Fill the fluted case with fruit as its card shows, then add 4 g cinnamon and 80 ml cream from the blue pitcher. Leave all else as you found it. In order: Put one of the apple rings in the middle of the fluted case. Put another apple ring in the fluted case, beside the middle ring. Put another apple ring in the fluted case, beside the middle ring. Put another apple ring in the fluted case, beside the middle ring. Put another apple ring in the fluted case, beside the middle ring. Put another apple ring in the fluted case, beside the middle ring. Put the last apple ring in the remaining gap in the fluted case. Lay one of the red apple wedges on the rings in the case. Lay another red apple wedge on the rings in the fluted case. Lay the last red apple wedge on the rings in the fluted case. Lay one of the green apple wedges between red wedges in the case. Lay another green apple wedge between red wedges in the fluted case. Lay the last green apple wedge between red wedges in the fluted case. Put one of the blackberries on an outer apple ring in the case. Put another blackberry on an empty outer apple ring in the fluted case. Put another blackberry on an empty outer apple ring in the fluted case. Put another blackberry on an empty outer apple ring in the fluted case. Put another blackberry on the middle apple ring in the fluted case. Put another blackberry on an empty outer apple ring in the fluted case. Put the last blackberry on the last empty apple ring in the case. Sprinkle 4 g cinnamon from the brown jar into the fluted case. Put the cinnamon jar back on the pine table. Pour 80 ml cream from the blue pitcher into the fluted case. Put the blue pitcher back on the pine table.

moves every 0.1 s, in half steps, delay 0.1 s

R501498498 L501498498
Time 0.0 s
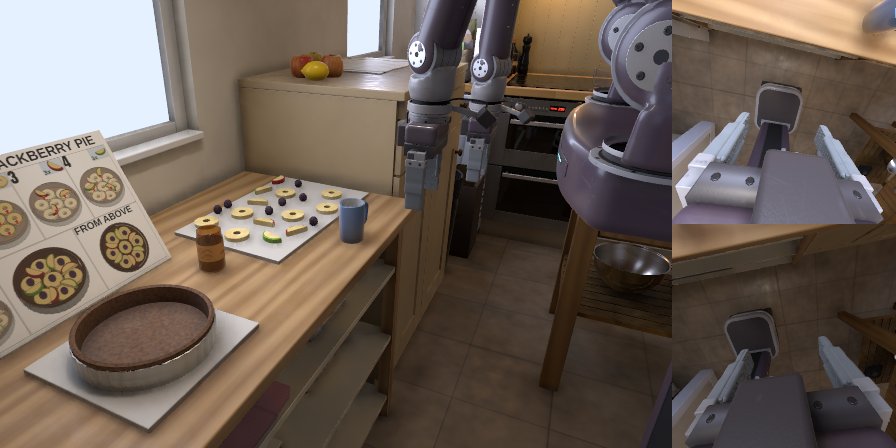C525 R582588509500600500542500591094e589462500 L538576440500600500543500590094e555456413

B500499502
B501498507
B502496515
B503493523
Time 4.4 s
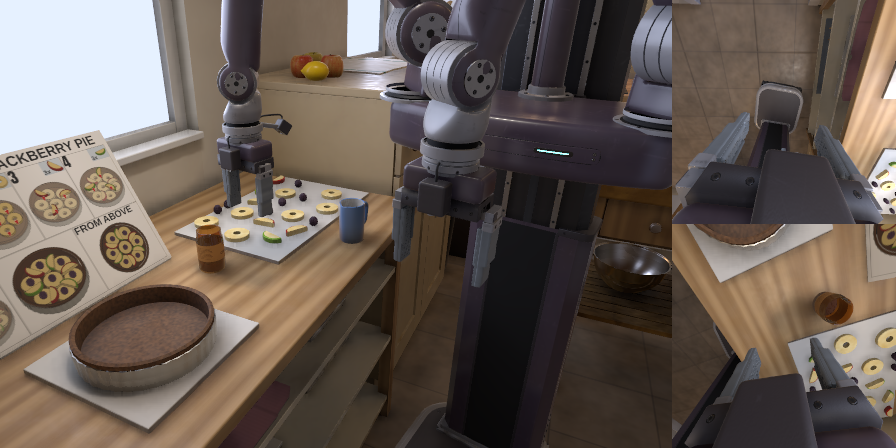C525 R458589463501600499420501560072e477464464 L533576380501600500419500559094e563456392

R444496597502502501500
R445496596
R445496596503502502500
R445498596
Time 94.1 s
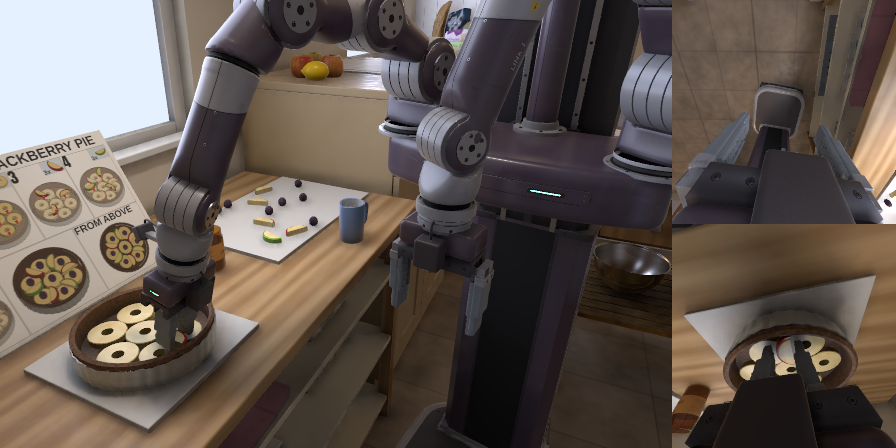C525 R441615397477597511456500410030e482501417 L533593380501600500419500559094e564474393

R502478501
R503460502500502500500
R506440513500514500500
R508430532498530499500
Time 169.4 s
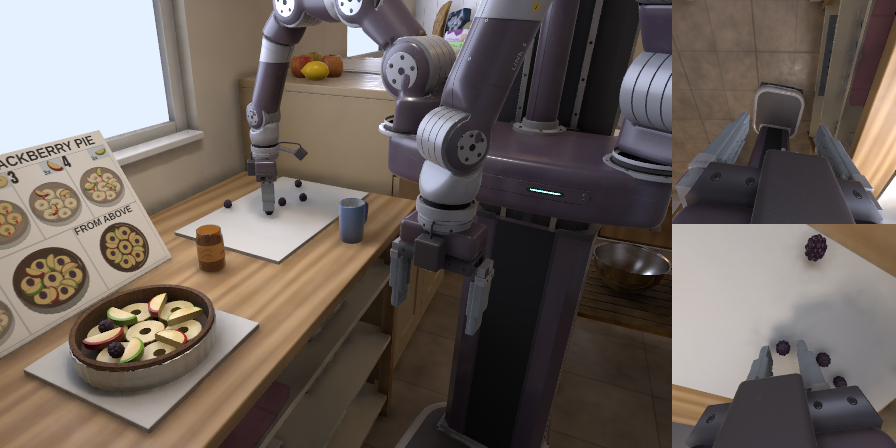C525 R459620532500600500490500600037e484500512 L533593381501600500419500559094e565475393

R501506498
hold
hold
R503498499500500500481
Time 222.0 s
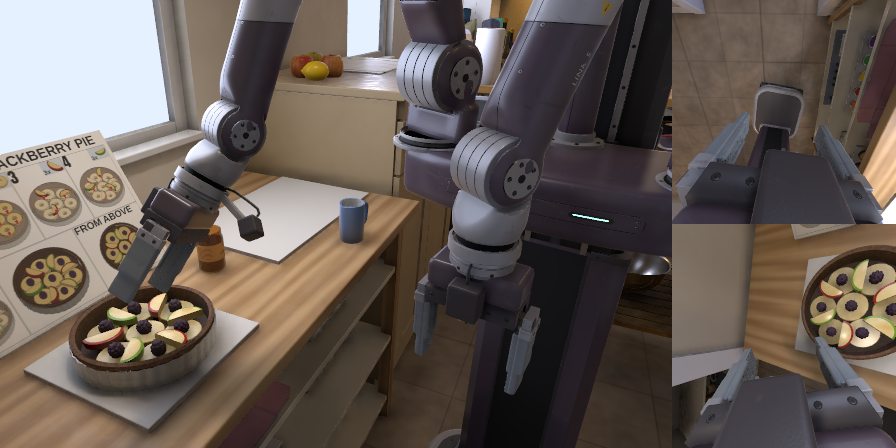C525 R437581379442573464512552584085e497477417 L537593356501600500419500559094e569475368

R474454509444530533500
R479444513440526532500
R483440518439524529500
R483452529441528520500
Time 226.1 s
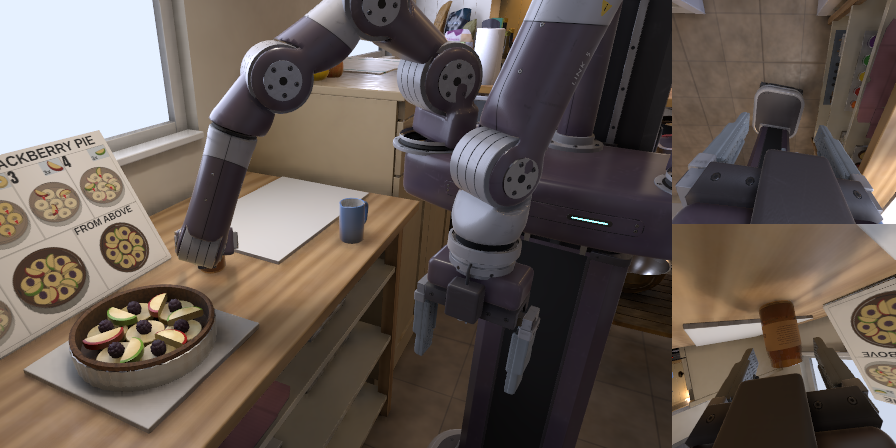C525 R439611469482542589402500480080e479525426 L537593356501600500419500559094e569475368

R497514529
R499506519
R499502512500500500462
R501500506
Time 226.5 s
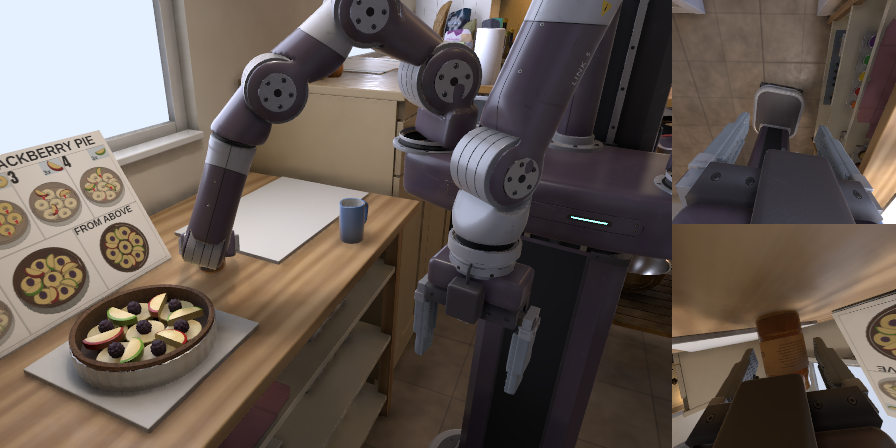C525 R438614475481542589402500479080e478527429 L537593356501600500419500559094e569475368

hold
hold
R503496499
R503484499
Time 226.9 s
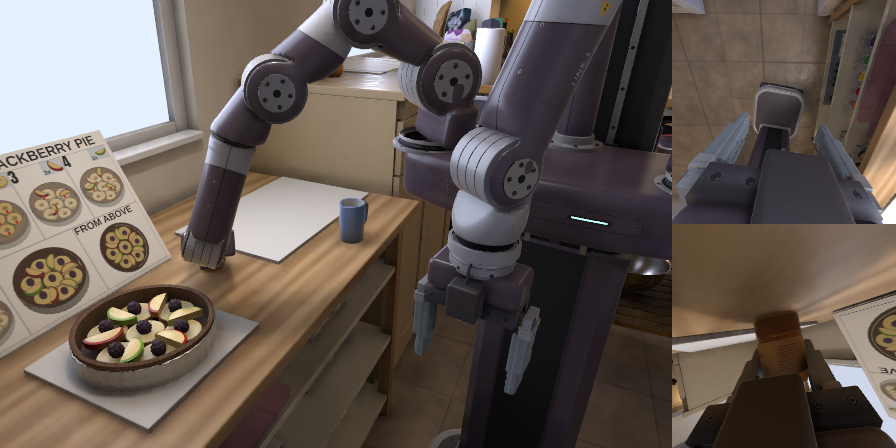C525 R438614475481542589402500479053e478527429 L537593356501600500419500559094e569475368

R501468498
R500448493
R498436484500496500500
R491434467500478500500
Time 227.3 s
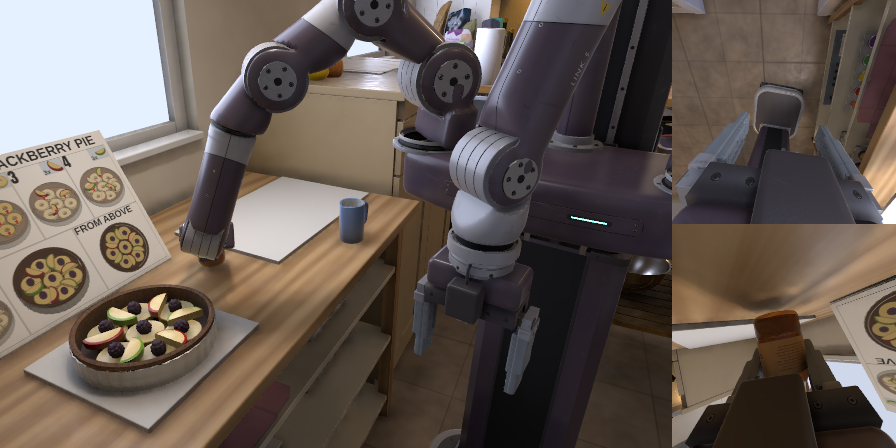C525 R438608474481543588402500479053e479522429 L537593356501600500419500559094e569475368

R483440453502456497500
R479452438513438480500
R476466428524426463500
R475482423532422459500
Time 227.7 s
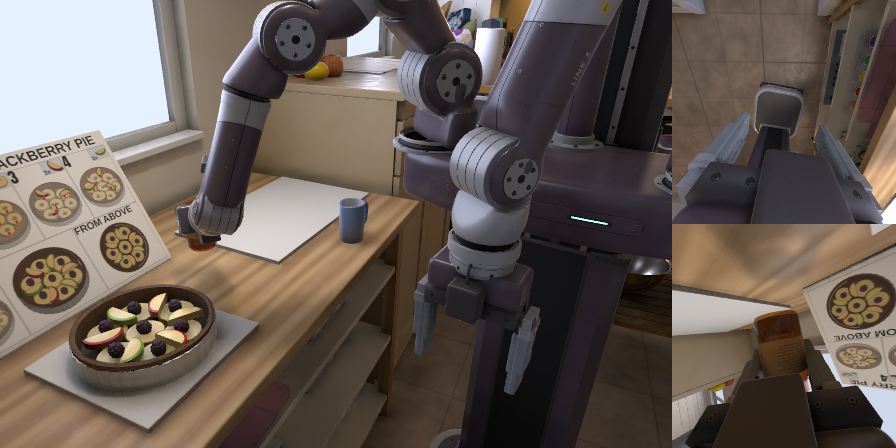C525 R433596463455542579417511446053e487507425 L537593356501600500419500559094e569475368

R474490417537420460500
R475496416543418464500
R477498415546420468500
R477498415549420473500
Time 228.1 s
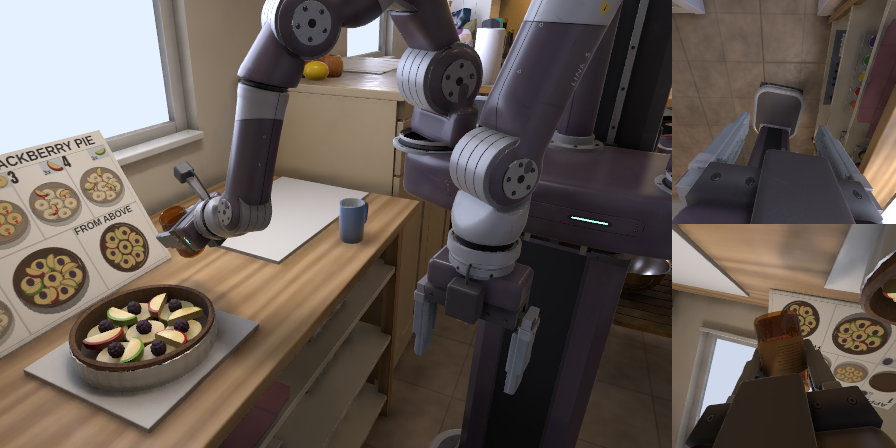C525 R427594446427540555467550420053e490505421 L537593356501600500419500559094e569475368

R479496413552418477500
R480498415553418482500
R482500416555420489500
R485502422557420495500
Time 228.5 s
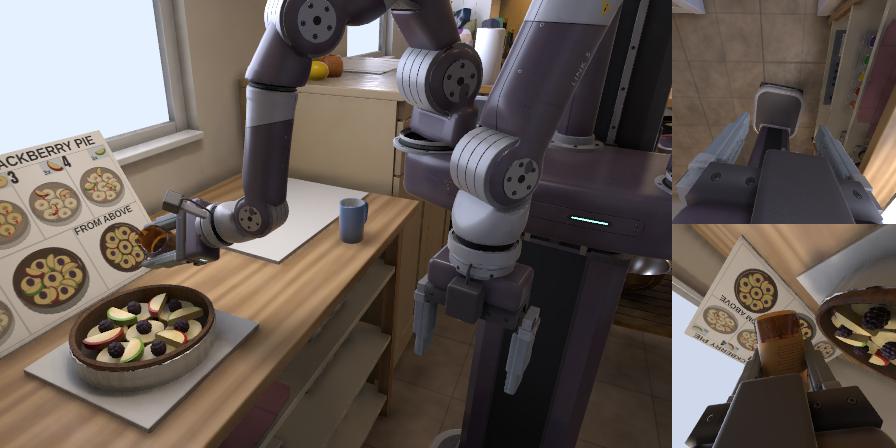C525 R422594427411540521521579442053e490505421 L537593356501600500419500559094e569475368

R489504435556422499500
R493508457557440502500
R495508475554464505500
R498504489534484503500
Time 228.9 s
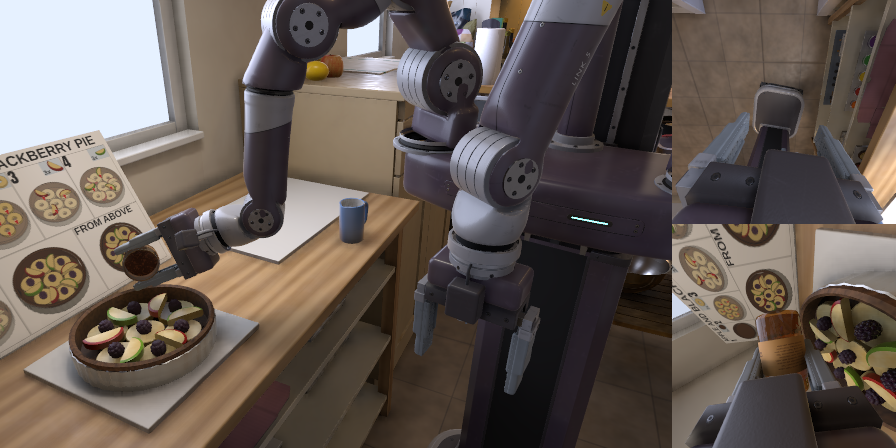C525 R419596415408539494539591488052e488506424 L537593356501600500419500559094e569475368

R501500496513494502500
hold
R503496502
hold
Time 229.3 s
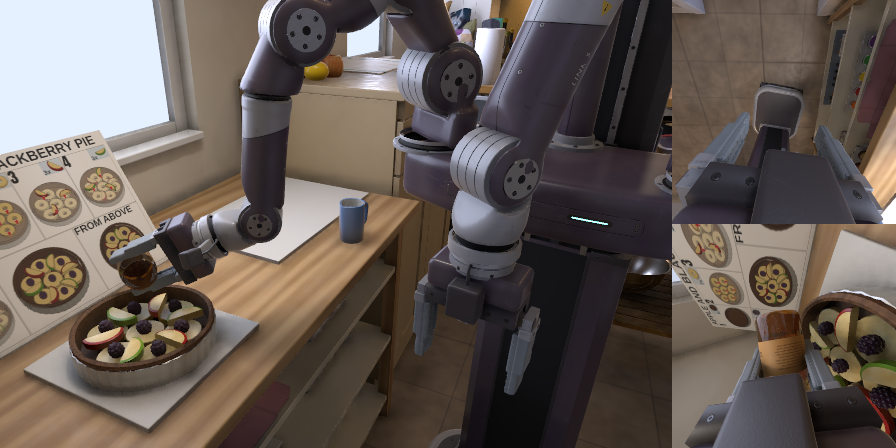C525 R419597414408538493538592506052e488507423 L537593356501600500419500559094e569475368

hold
hold
hold
hold
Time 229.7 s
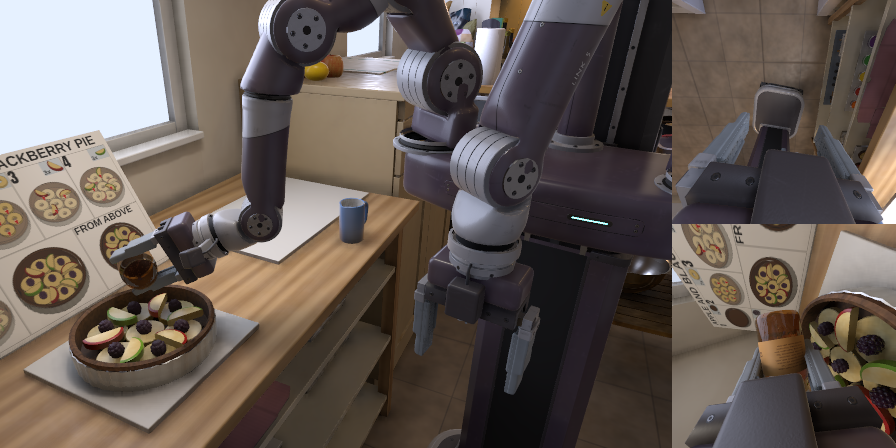C525 R419596414408538493538592506052e488507423 L537593356501600500419500559094e569475368

hold
hold
R502498501502500501500
R497500501515494503500
R490500501531488504500
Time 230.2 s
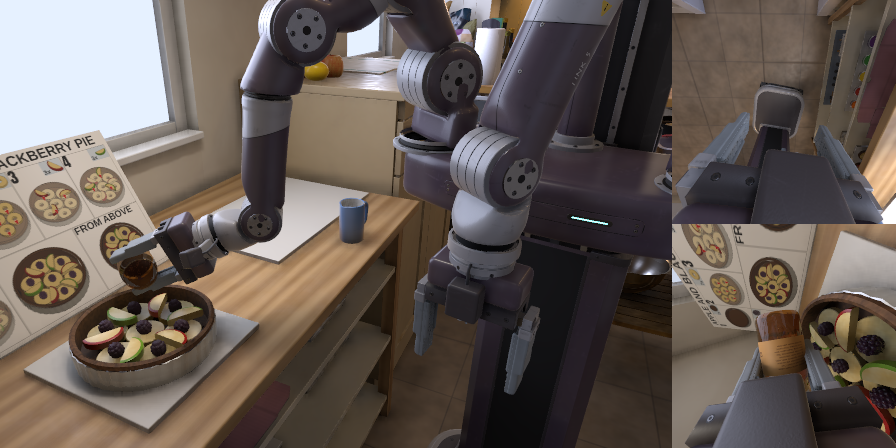C525 R419597414408538493538592506052e488507423 L537593356501600500419500559094e569475368

R487496501538484504500
R487492501541482503500
R490490501543482505500
R493488496538484504500
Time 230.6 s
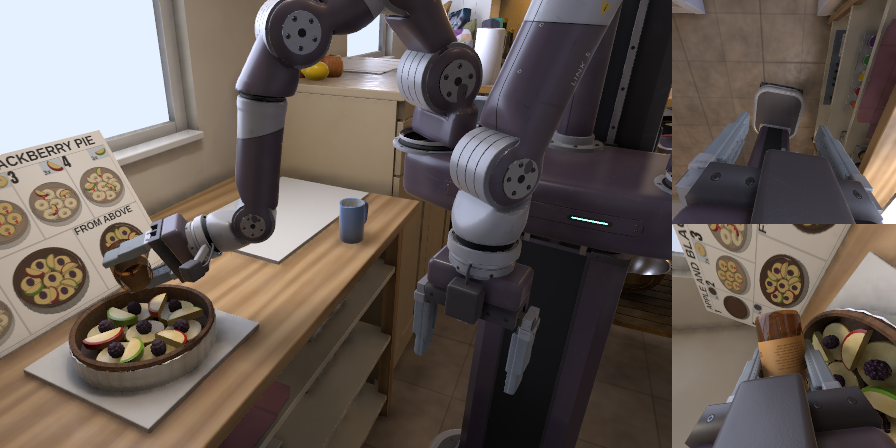C525 R415596414408538493533587538052e486507424 L537593356501600500419500559094e569475368

R513490477524490504500
R527494467
R491496513
R453498560
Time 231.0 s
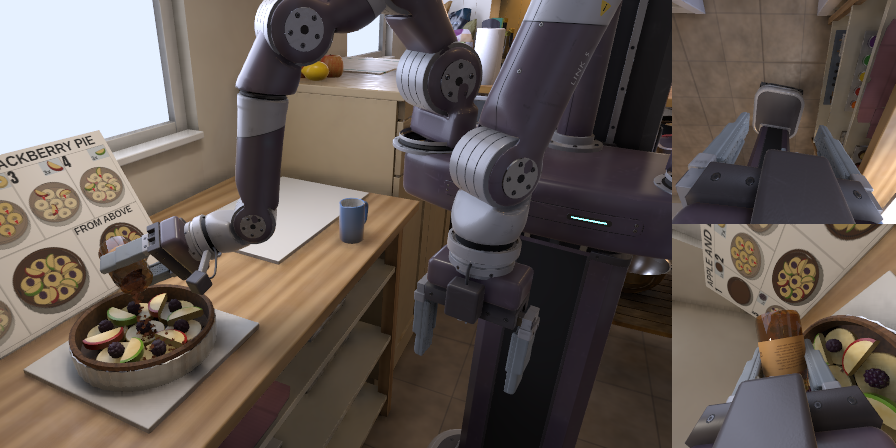C525 R417595410407537493528580552052e486507422 L537593356501600500419500559094e569475368

R489500519
R541498457
R514494486500502500500
R465494544
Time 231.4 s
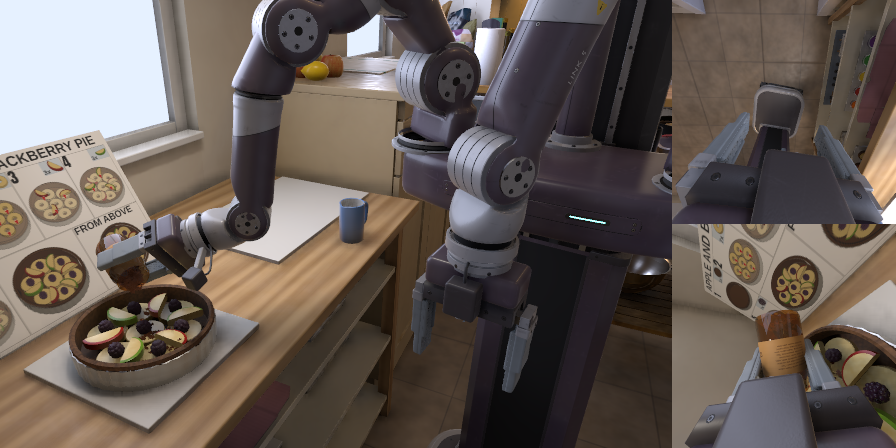C525 R417595411408537493529581552052e486507422 L537593356501600500419500559094e569475368

R490498515
R539500459
R512496489
R462496549502500501500
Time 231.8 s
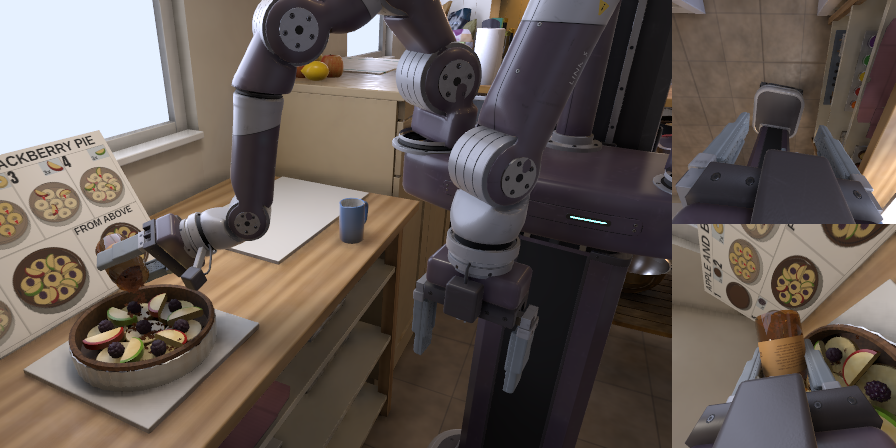C525 R416595412408538493529581551052e487507422 L537593357501600500419501559094e569475368

R473498537
R514498490496502499500
R531500475481508499500
R525502488468512498500
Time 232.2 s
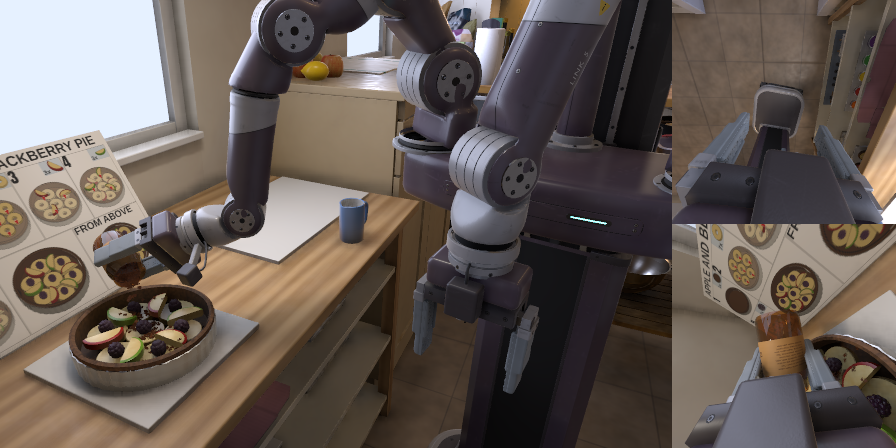C525 R414595415408538493530582549052e486507424 L537593356501600500419500559094e569475368

R518506498459516497500
R516506501459516497500
R516500501462516496500
R517496499465514495500
